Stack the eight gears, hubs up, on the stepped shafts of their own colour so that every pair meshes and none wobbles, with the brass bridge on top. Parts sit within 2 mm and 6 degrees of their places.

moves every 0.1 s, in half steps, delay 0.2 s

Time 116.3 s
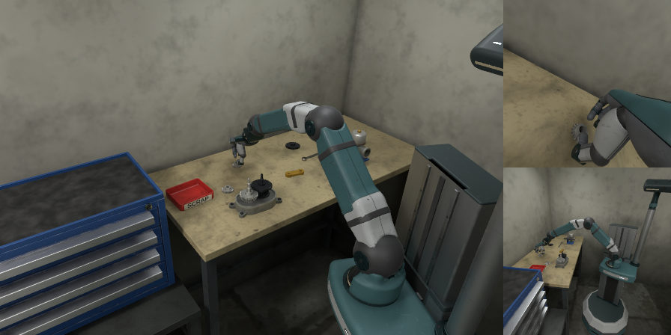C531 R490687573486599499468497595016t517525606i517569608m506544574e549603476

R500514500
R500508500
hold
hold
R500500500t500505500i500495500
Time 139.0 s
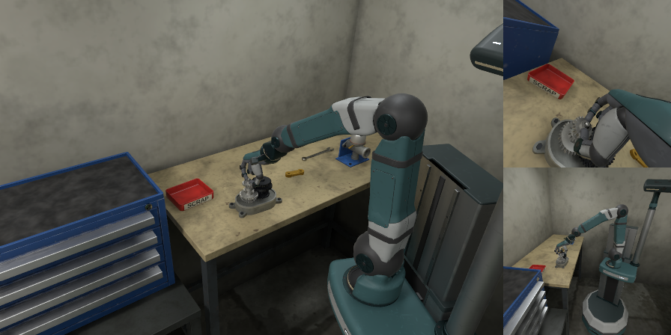C531 R502668507487599496452497588007t518532606i520562609m506545563e575576425

Rt501509496i500490494
Rt501503499i500496498
Rt500499500i500501500
Rt500496501i501503500
Rt499494501i501505500
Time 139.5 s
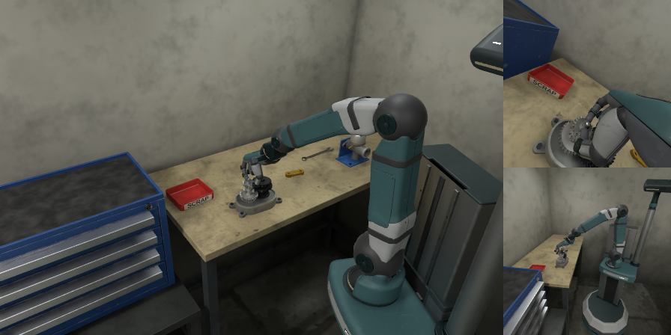C531 R502668507487599496452497588007t519531607i519562609m506545563e575576425

Rt499496500i500505500m500500501
Ri499503499m500499505
Rt499500499i498501499m500498507
R500498500m500498508
R500490500m500500506
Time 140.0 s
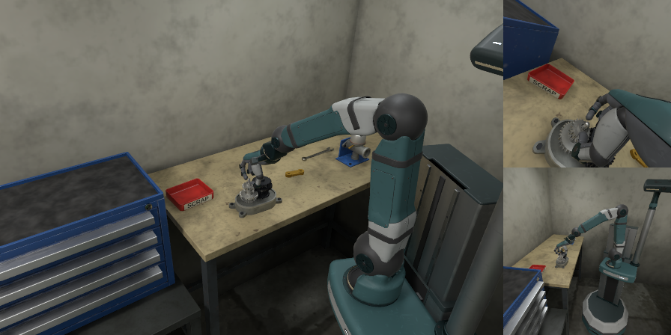C531 R502668507486599496452497588014t518526607i519567608m506544567e575576425

R500478500i499500500m500501504
R504460505
R512448512500504500500t500498500i499502500
R531454537500510500500m500500501
R552472561500518500500
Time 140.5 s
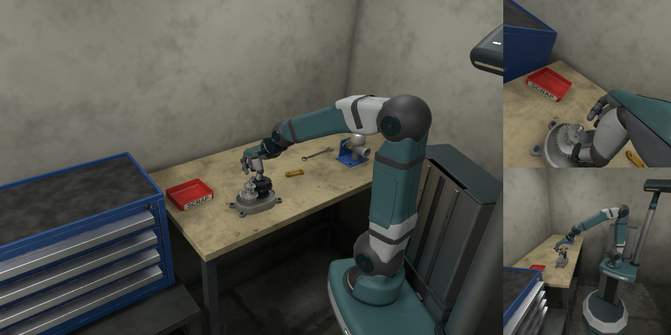C531 R503661509486599496453497588015t517526606i517568608m506544574e577576423

R565490577501522497500
R570498583501522497500
R573504584501522497500
R575508585502522499500
R574522582502520499500
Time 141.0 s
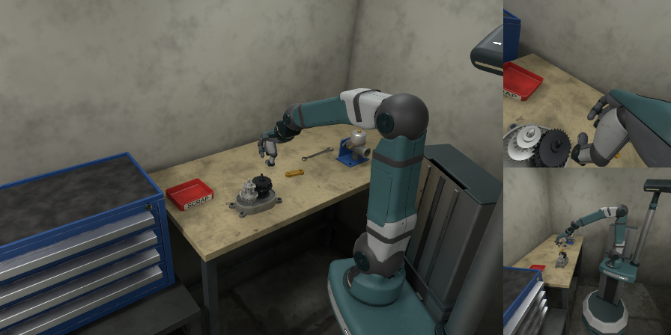C531 R518657527487599499469497595017t517524606i517569608m506544574e575577427

R570540579501518497500
R566558574501516497500
R562568569502516499500
R558572565502514499500
R556572561501512497500
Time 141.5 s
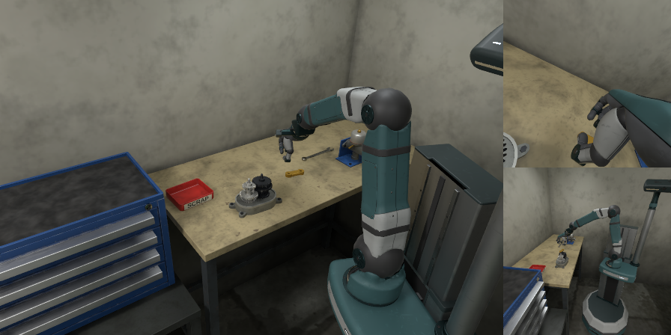C531 R534668546488599501485497599017t517524606i517569608m506544574e572579442

R547570550501510497500
R535562535502508499500
R521546519
R511528511500502500500
R506514504
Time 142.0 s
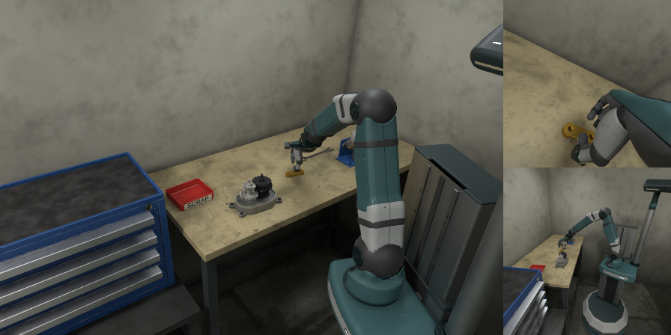C531 R544684558489599502493497600017t517524606i517569608m506544574e571584456

hold
hold
hold
R500508500
R500518500
R501524502
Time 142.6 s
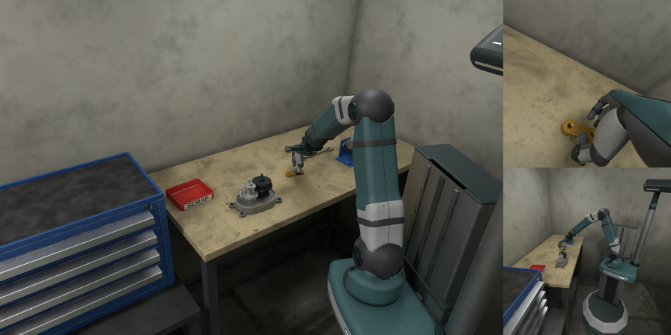C531 R544686558489599502493497600017t517524606i517569608m506544574e570585458

R500524500
R500518500
R500508500
hold
Rt500505500i500495500
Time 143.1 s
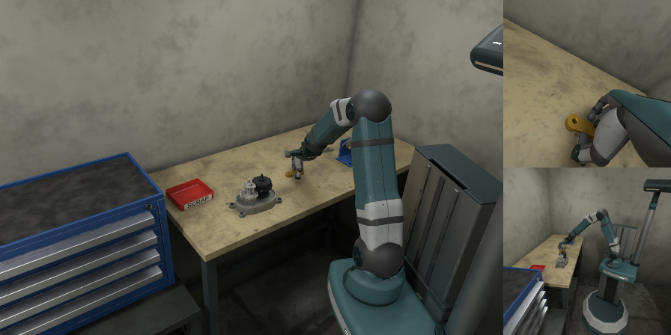C531 R544691558489599502493497600017t517524606i517569608m506544574e570586460

R500500500
Ri500495500
Rt500498500i500499500
Rt500502499i501495498m500500499
Rt501507497i502491496m500500497
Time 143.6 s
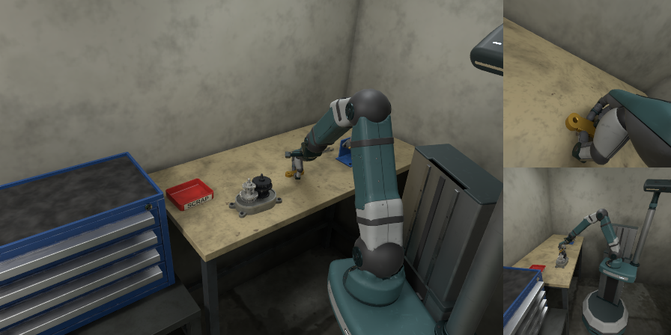C531 R544691558489599502493497600012t517527607i517566608m506544574e570586460

Rt501512495i502488494
R500490500m500500497
R500478500t501513495i502488494m500500497
R498458496m500500497
R493442488500498500500m500500497
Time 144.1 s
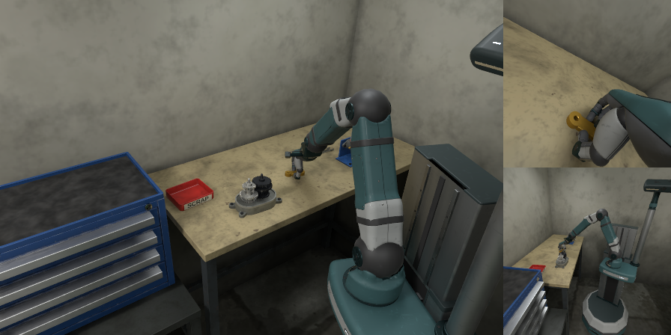C531 R544690558489599502493497600010t518528606i518564607m506544571e570586459

R475432467500494500500m500500497
R456430447500488500500
R446432434500486500500t500512494i503487494m500500497
R442432431500484500500
R441436427500482500500
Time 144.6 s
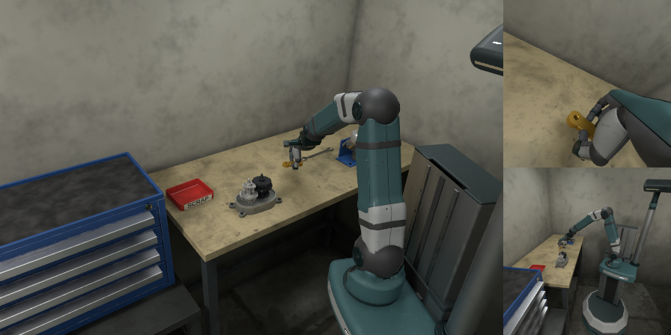C531 R538675550489599502488497599010t519529607i518564608m506544566e571580445

R438440424498482501500i501487493m500501498
R432456422498480501500
R428472418498478501500
R427486414498476501500
R427494414500476500500
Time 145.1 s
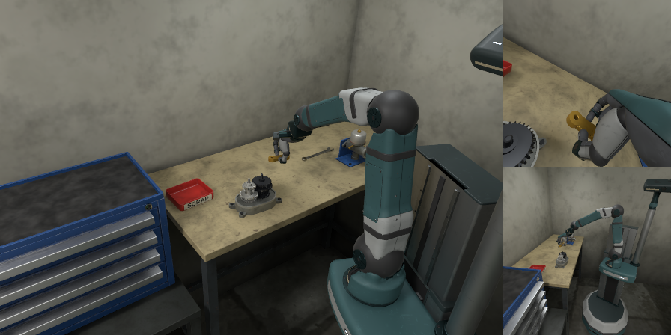C531 R523661531489599500472497596010t519529607i518564608m506545563e575577429

R434500422500478500500
R444504435498480501500
R462508457498488501500
R477514477498494501500
hold
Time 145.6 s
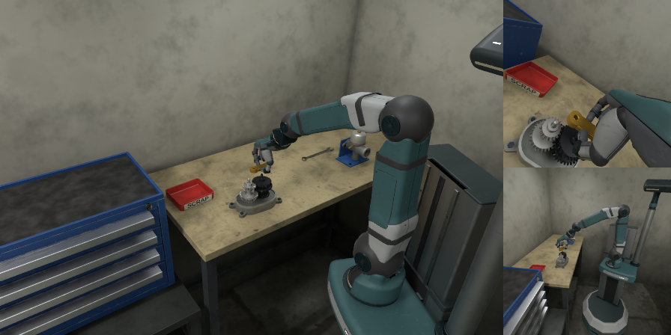C531 R508660513489599498454497589010t519529607i518564608m506545563e577576422

hold
hold
R499500498
hold
R500502500502498499500
R498504501501496497500
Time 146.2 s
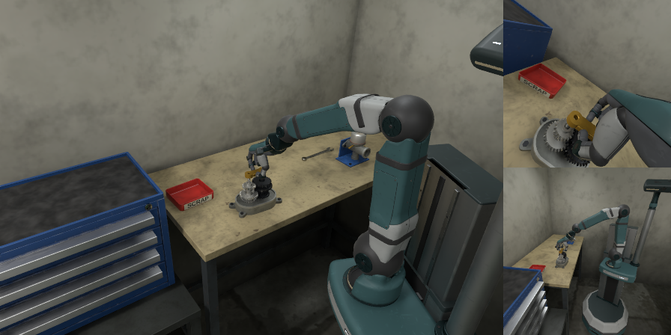C531 R506662511489599497453497588010t519529607i518564608m506545563e577576423

R497508499501494497500
R499510498503494497500
R500514500
R500516500
R500516500
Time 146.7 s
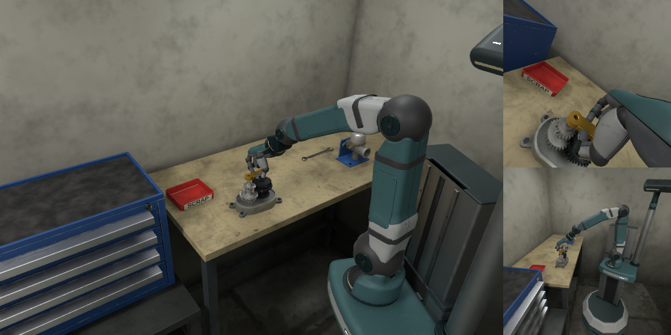C531 R506665511491600499449497586010t518529607i518564608m506545563e576576424

R500512500
R500508500
hold
hold
hold
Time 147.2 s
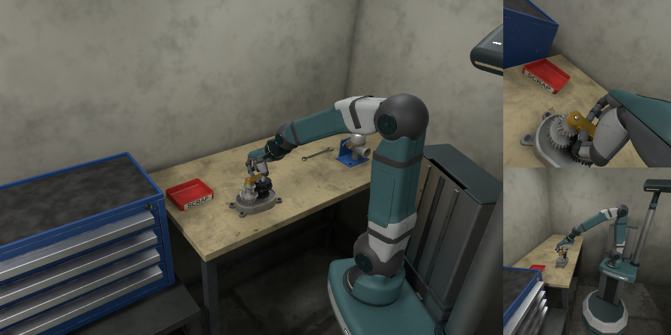C531 R506668511491600499449497586010t518529607i518564608m506545563e575576425

Rt499506497i501493497
Rt501500500i500499500
Rt500498500i500502500
Rt500495501i500504500
Rt498493500i499507499m500499503
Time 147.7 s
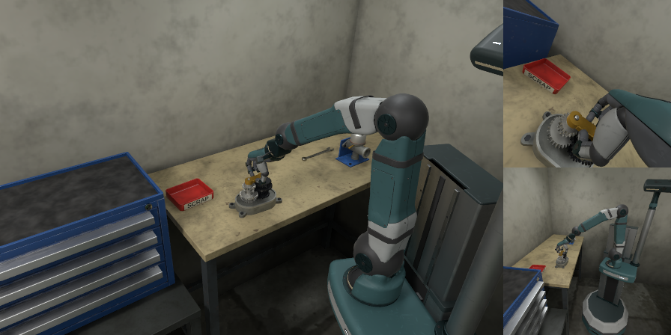C531 R506667511491600499449497586011t519528607i517565609m506545563e575576425

Rm500500506
Rt499498499i499503499m500500506
Rt500501499m500500506
R500496500m500499505
R500488500m500499504
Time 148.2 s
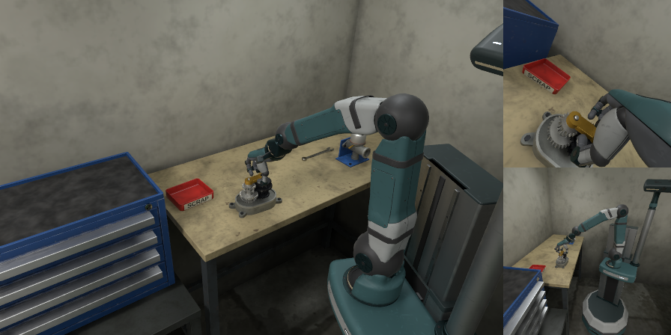C531 R506667511491600499449497586020t517522607i517571607m506544570e575576425

R500474500m500500503
R500458500
R497444497500498500500
R490440491499496498500
R476444480501488497500
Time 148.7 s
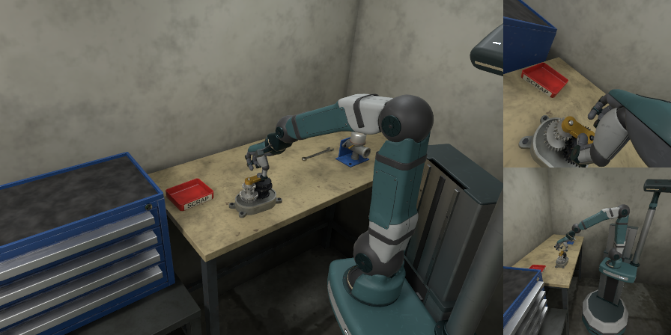C531 R506659511491600499449497586019t517523606i517571607m506544574e577576422

R458454468503480497500
R444460456505474496500
R438464450504472494500
R440468451504474494500
R448474459503476497500
